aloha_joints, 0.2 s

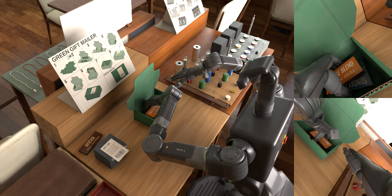R joints 72 55 -47 126 61 -88 43, 478 -202 891, 0 0 -100, 96 28 0, 29, tips 56 104 74, 26 143 96, 4 153 102, -17 145 98, -40 122 85. L joints 80 14 -73 94 34 -94 74, 568 -4 799, 0 0 -100, -100 -8 0, 85, tips 15 4 125, 21 -97 126, 4 -95 125, -12 -95 122, -28 -96 107. Torso joints 173. Base. Camera 24 801 1858, 43 -57 -70, -80 -61 0
[1.398, 0.249, -1.278, 1.645, 0.602, -1.633, 1.294, 0.89, 0.015, 0.004, 0.125, 0.021, -0.097, 0.126, 0.004, -0.095, 0.125, -0.012, -0.095, 0.122, -0.028, -0.096, 0.107, 1.265, 0.963, -0.822, 2.200, 1.073, -1.542, 0.747, 0.31, 0.056, 0.104, 0.074, 0.026, 0.143, 0.096, 0.004, 0.153, 0.102, -0.017, 0.145, 0.098, -0.040, 0.122, 0.085, 0.173, 0.000, 0.000, 0.000]

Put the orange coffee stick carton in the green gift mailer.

[1.401, 0.243, -1.277, 1.633, 0.602, -1.629, 1.289, 0.71, 0.015, -0.012, 0.126, 0.021, -0.091, 0.127, 0.004, -0.092, 0.125, -0.012, -0.092, 0.122, -0.028, -0.093, 0.108, 1.265, 0.963, -0.822, 2.200, 1.073, -1.542, 0.747, 0.31, 0.056, 0.104, 0.074, 0.027, 0.144, 0.096, 0.004, 0.153, 0.102, -0.017, 0.145, 0.098, -0.040, 0.123, 0.084, 0.173, 0.000, 0.000, 0.000]
